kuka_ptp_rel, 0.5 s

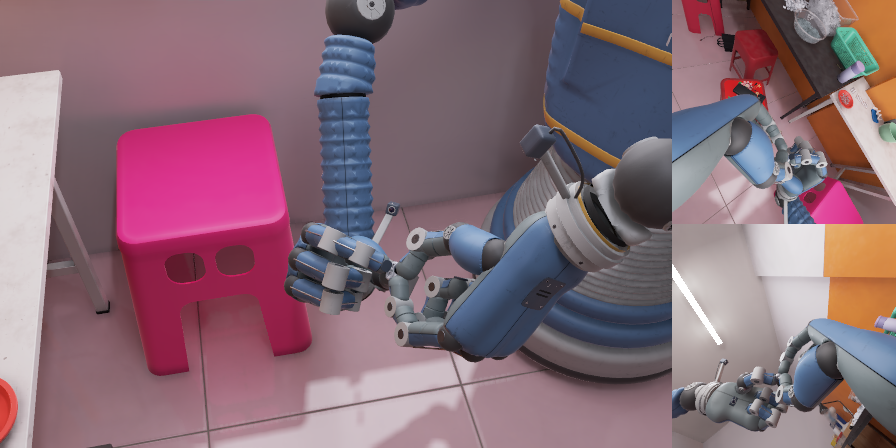R joints 81 23 46 64 -68 97 69, 830 -149 871, 27 81 52, 57 -57 59, 0, tips 30 64 176, 39 86 179, 11 71 106, -18 67 94. L joints 119 8 48 68 -30 -34 76, 828 -134 878, -17 -83 -53, -79 -21 58, 0, tips 29 -63 175, 34 -85 178, 11 -70 110, -18 -66 98. Torso joints 18. Camera 1289 95 1573, -53 -37 -76, -56 83 -1

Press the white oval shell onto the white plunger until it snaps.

R: PTP_REL {A1 0.43, A2 -0.54, A3 0.16, A4 0.23, A5 0.39, A6 -0.41, A7 -0.53}
R: SET_index({index_x 0.0, index_y -1.2, index_z -0.8})
R: SET_middle({middle_x 0.0, middle_y 1.1, middle_z -2.4})
R: SET_ring({ring_x 0.0, ring_y 0.5, ring_z -2.1})
L: SET_thumb({thumb_x 1.0, thumb_y -7.3, thumb_z -3.0})
L: SET_index({index_x 1.9, index_y 6.7, index_z -4.1})
L: SET_middle({middle_x 0.1, middle_y 0.0, middle_z -4.8})
L: SET_ring({ring_x -0.1, ring_y -1.5, ring_z -5.0})
